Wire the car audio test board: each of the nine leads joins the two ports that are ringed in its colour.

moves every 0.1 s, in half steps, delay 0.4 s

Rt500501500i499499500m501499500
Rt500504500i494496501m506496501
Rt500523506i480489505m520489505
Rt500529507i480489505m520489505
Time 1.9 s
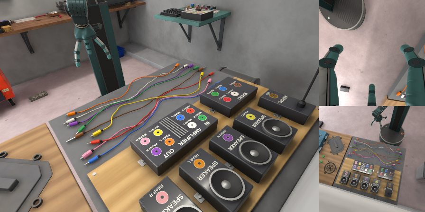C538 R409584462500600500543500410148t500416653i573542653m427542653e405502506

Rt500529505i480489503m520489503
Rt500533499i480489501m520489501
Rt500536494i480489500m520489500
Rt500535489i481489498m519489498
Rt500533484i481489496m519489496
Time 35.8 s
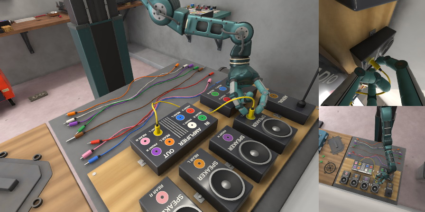C538 R558593354501552415501415448028t500529604i517510652m484509651e500531421

R499496498502500499500
R501474494512500500500t500500501
R502456489520500501500
R503464491514500500500
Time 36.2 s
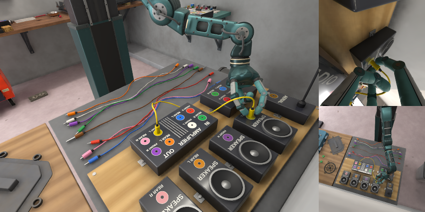C538 R558593354501552415501415448027t500529605i516509653m485509652e500530421

R499486496
hold
hold
hold
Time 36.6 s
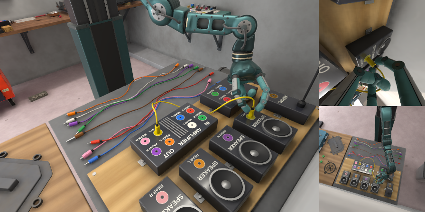C538 R559587353501560420501420440027t500530607i516509653m485509652e500530418

hold
hold
hold
hold
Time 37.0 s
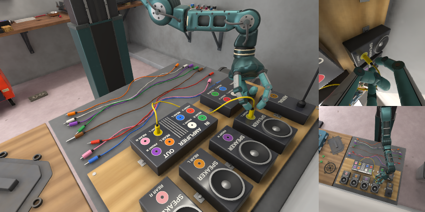C538 R559586353501560420501420440027t500530607i516509653m485509652e500530418

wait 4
R500496514
R505484533503500501500
R526448555513500501500
R547412565525502498500
R543398558528504491500
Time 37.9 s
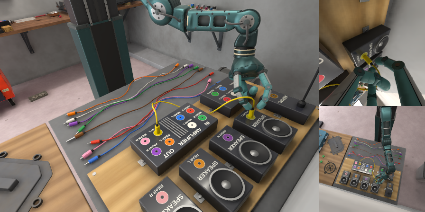C538 R559586353501560420501420440027t500530607i516509653m485509652e500530418

R522404545527506482500
R502426547532510472500
R488448558538512463500
R475474567542514463500
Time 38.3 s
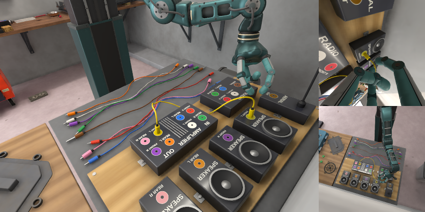C538 R565573365501569428499428431027t500530607i516509653m485509652e504527420

R468492571545516466500
R462508573545518470500
R457518576546520472500
R453524578550520474500
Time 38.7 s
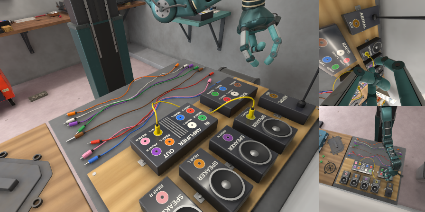C538 R565560377514583446480449417027t500530607i516509653m485509652e498531420

R451528578552518478500
R451532578552518480500
R452536580551520483500
R454544580553518487500
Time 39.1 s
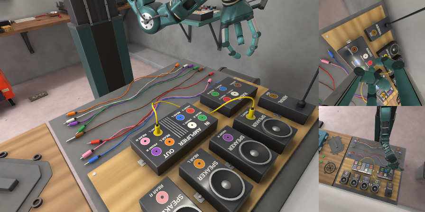C538 R557562393528592472461484409027t500530607i516509653m485509652e483541423

R459550580553518489500
R465560578554516491500
R472568574552514492500
R486572559544512495500
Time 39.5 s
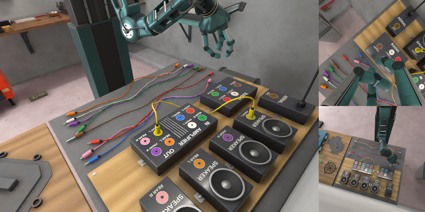C538 R548568409538593499450520416027t500530607i516509653m485509652e470546430

R497570543532510498500
R505554526519506497500
R506536513511504498500
R504520507
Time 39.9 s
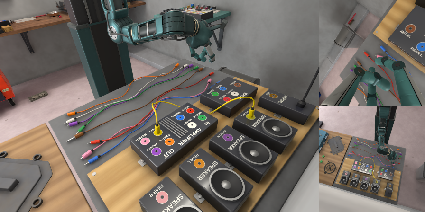C538 R541582428546583533443556440027t500530607i516509653m485509652e453549442

R502508503
R500502500500500500500
hold
hold
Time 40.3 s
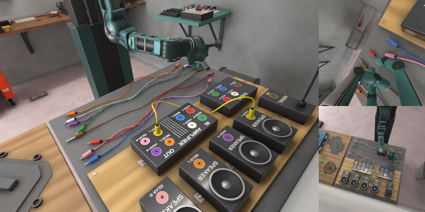C538 R541592433549577541441564450027t500530607i516509653m485509652e452549442

hold
R510510508
R518520517
R523526521500498500500
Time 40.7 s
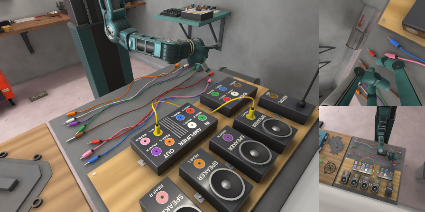C538 R541593434549577542441564451027t500530607i516509653m485509652e452549442

R522526519
R522528519
R521530517
R516528513
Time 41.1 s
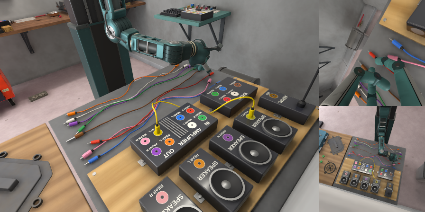C538 R544595436549577542441564450027t500530607i516509653m485509652e453549442

R511524510
R506520506
R503514501
Rm499500501
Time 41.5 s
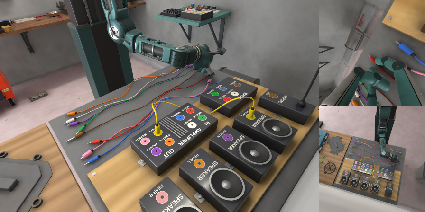C538 R549602440548577542442564450027t500530607i516509653m485509652e457549440

R498508501i503502502m498501503
Ri505503503m496502504
Ri507504503m494503504
Ri509505504m491505504
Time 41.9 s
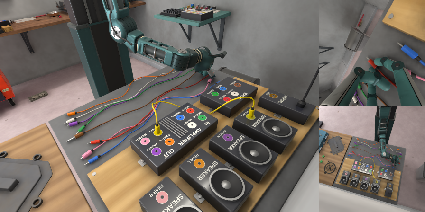C538 R550604441549576542442565450024t500530607i514508651m486508651e458549439

Ri510506504m489506504
Ri486492493m514492493
Ri483490490m517491490
Ri485491491m515491491
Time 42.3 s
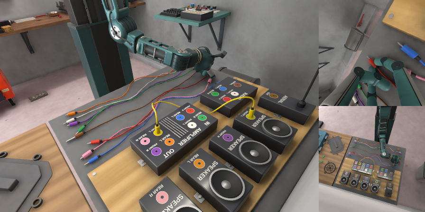C538 R550604441549576542442565450024t500530607i514508652m487507652e458549439

Ri488494493m512494493
Ri488494493m512494493
Ri488494493m512494493
Rt500500498i488494493m512494493
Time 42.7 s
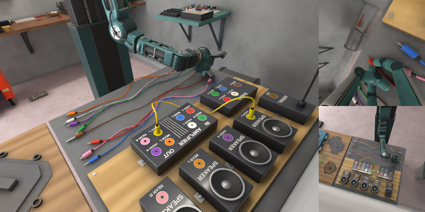C538 R550605441549577542442564450019t500530607i511506651m490506651e458549439

hold
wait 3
R500486500495498503500
R501466494490494507500
R506440480480492513500
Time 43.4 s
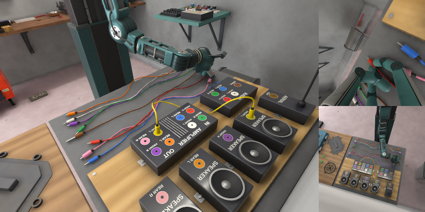C538 R550605441549577542442564450019t500530605i511506650m490506651e458549439

R509422463467490519500
R511414445459488525500
R513416432455488530500
R513422425453490531500
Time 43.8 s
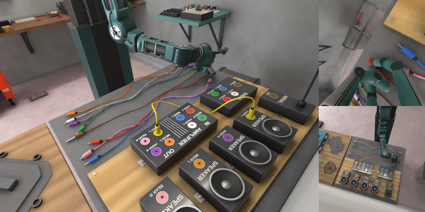C538 R550600440545580539441559445019t500530605i511506651m490506651e458549439

R511430421452492532500
R508438421453492533500
R507446419454492535500
R504462416455494537500
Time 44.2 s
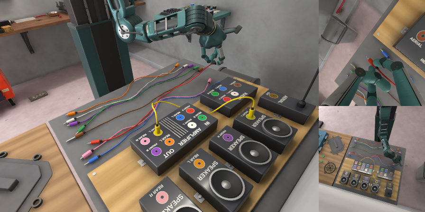C538 R552583427527595515438528427019t500530605i511506651m490506651e466548435

R500476412456494539500
R497496411456494539500
R496512410457496540500
R493532413457496540500
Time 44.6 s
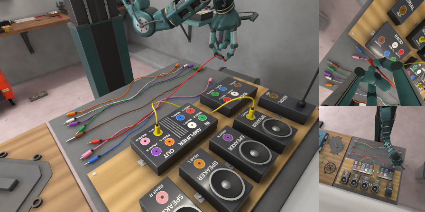C538 R553570406499597477442481421019t500530605i511506651m490506651e488539428

R493548423460496538500
R494556444469496533500
R496556464475496524500
R496546483485496514500
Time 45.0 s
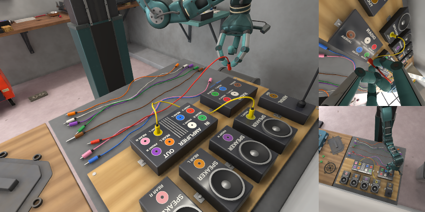C538 R551571386474582449455442431019t500529605i511506651m490506651e499533425

R497532495493498507500
R500518500497498502500
R500508500
R500504500
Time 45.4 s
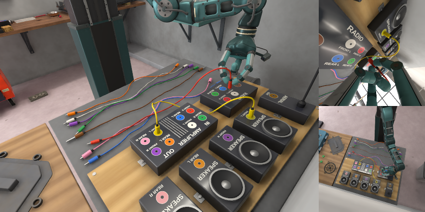C538 R550581377461564434470423443019t500530605i511506651m490506651e504529425

R500502500500500500500
hold
hold
hold
